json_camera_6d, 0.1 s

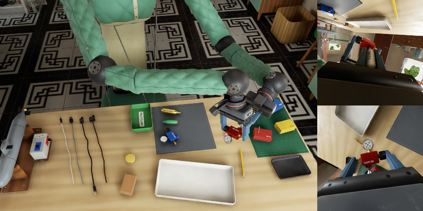R 276 96 955, 15 82 55, -63 -35 69, 82. L 316 66 962, -64 74 -22, 73 49 -48, 21. Camera 920, -2 -65 -76
{"right": {"position": [0.276, 0.096, 0.955], "rotation": [-0.763, 0.452, -0.463, -0.629, -0.352, 0.693], "gripper": 0.082}, "left": {"position": [0.316, 0.066, 0.962], "rotation": [0.244, 0.462, 0.853, 0.728, 0.494, -0.476], "gripper": 0.021}}

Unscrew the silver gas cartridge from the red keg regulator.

{"right": {"position": [0.277, 0.096, 0.955], "rotation": [-0.764, 0.454, -0.458, -0.627, -0.354, 0.694], "gripper": 0.072}, "left": {"position": [0.316, 0.066, 0.962], "rotation": [-0.136, 0.176, 0.975, 0.758, 0.652, -0.012], "gripper": 0.000}}
